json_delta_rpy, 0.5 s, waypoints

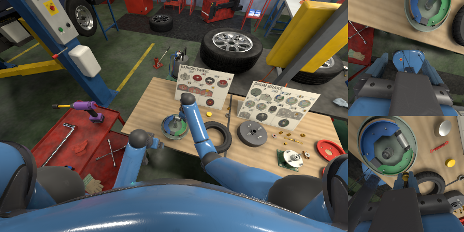R 531 -64 167, 8 -4 -100, 76 -64 9, 17. L 334 124 220, 25 -9 -96, -19 -98 4, 94. Base. Camera 100 3 892, 53 2 -85, 3 -100 0

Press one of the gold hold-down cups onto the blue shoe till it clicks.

{"right": {"position": {"x": 25.3, "y": 80.9, "z": 1.9}, "rotation": {"roll": 0.5, "pitch": 1.6, "yaw": 10.1}, "grip": 0.00}, "left": {"position": {"x": -0.4, "y": -0.4, "z": 0.2}}}
